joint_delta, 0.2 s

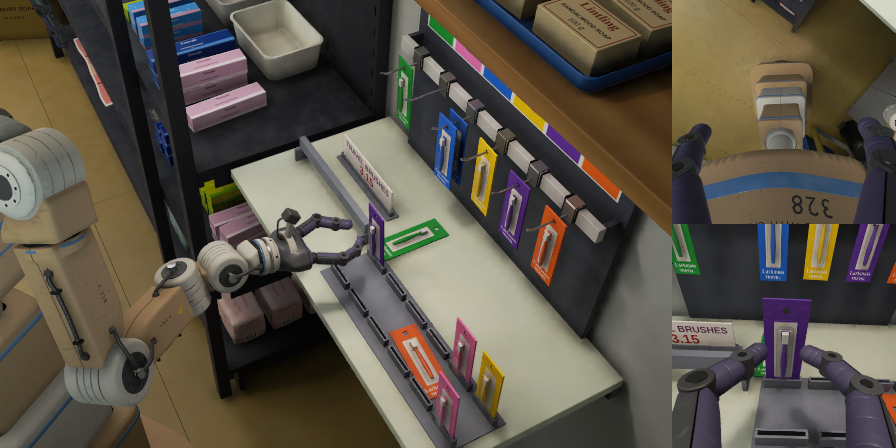R joints -20 21 -3 106 41 -18 108, 396 -535 111, 80 -57 -17, -58 -81 0, 28, tips 0 -23 146, 0 22 147. L joints 161 -15 -120 82 -35 73 -63, 283 -26 437, 0 0 -100, 0 -100 0, 126, tips 0 75 146, 0 -74 147. Torso joints 606. Base. Camera -442 -917 1124, 61 30 -73, 45 -89 1

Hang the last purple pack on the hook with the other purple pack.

R504499500484496508507499t500500500i500500500 L500500501501500500500500 B500500500
